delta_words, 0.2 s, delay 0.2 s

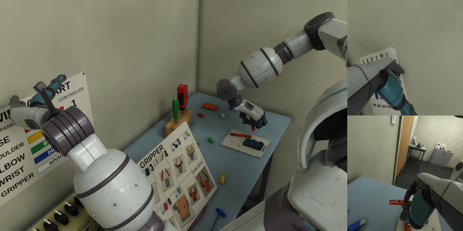R 380 805 1210, 21 94 26, 82 -3 -57, 1, tips 24 42 133, 27 70 136, 9 56 79. L -365 373 734, -14 -9 99, 90 -43 9, 119, tips 21 14 152, 30 -130 154, 6 -130 154. Base. Camera 868, 0 52 85, 100 0 0

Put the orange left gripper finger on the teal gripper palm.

R left 27 near 19 ccw 18 close 1t501506498i501494497m500500500 L up 1t500500500 B500500500
